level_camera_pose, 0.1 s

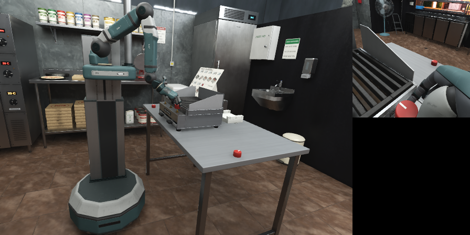R 22 267 1174, 42 83 38, 68 -1 -73, 18, tips 14 24 124, 14 70 125, 6 45 63. Base. Camera 1205, 2 29 96, 100 -6 0
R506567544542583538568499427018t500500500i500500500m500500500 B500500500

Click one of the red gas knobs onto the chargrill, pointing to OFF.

R506569543543582538567499426003t502528490i505473491
